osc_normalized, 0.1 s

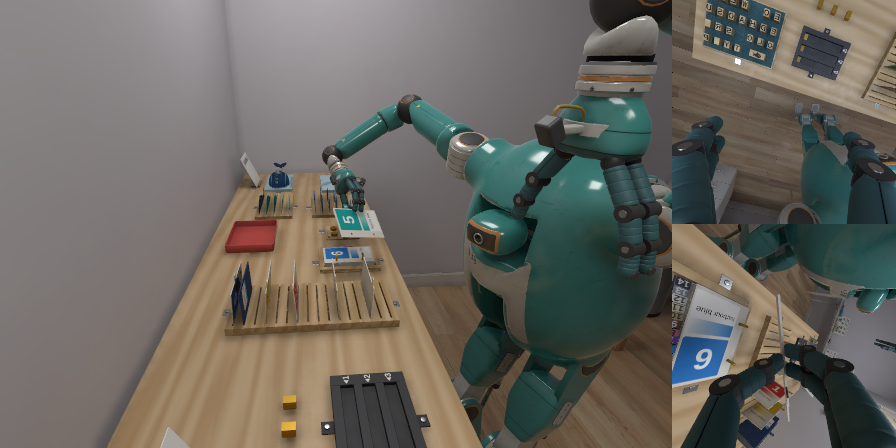R 291 -411 172, -2 86 -51, -26 49 83, 0, tips 0 -7 145, 12 6 146, -12 7 146. L 328 292 407, 0 0 -100, 0 -100 0, 126, tips 0 75 145, 12 -74 147, -12 -74 147. Base. Camera 707 560 580, -31 -86 -40, -94 34 0

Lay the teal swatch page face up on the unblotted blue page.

[0.011, -0.058, -0.064, 0.109, 0.069, -0.108, 1.00, 0.000, 0.000, 0.000, 0.000, 0.000, 0.000, 0.000, 0.000, 0.000, 0.000, 0.000, 0.000, 0.000, 0.000, 0.000, -1.00, 0.000, 0.000, 0.000, 0.000, 0.000, 0.000, 0.000, 0.000, 0.000, 0.000, 0.000, 0.000]
